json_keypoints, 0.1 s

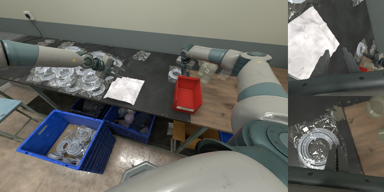R 685 -622 937, 17 -30 -94, -88 -47 -1, 3. L 718 -96 1062, 28 -66 -70, 24 -66 72, 40. Camera 127 -30 1507, 60 -24 -77, -37 -93 0
{"right": {"points": [665.0, -585.8, 1049.3, 695.3, -616.9, 936.8, 674.9, -627.6, 936.7]}, "left": {"points": [684.8, -17.2, 1146.2, 725.6, -115.8, 1083.7, 711.3, -76.6, 1041.1]}}

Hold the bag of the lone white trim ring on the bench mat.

{"right": {"points": [666.0, -585.6, 1045.0, 695.5, -616.0, 932.1, 674.8, -627.0, 932.1]}, "left": {"points": [685.4, -17.6, 1146.0, 726.2, -116.1, 1083.4, 711.8, -76.9, 1040.8]}}
